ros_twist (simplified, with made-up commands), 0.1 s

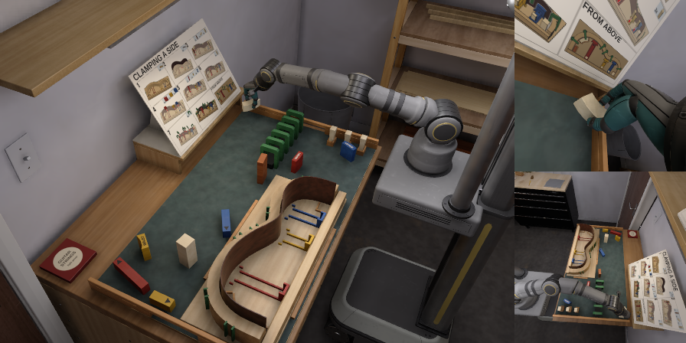R 710 -38 88, 0 1 -100, 87 -49 0, 11, tips 13 22 104, 13 55 105, 5 38 53. Base. Camera 58 1219 1105, 32 -64 -69, -89 -45 1

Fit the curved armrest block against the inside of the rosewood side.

twist: {linear: {x: 0.000, y: 0.000, z: 0.000}, angular: {x: 0.00, y: 0.00, z: 0.00}}
gripper: {position: 0.000}
thumb: {thumb_x: 0.000, thumb_y: 0.000, thumb_z: 0.000}
index: {index_x: 0.000, index_y: 0.000, index_z: 0.000}
middle: {middle_x: 0.000, middle_y: 0.000, middle_z: 0.000}
cmd_vel: {linear: {x: -0.029, y: 0.145}, angular: {z: 0.00}}
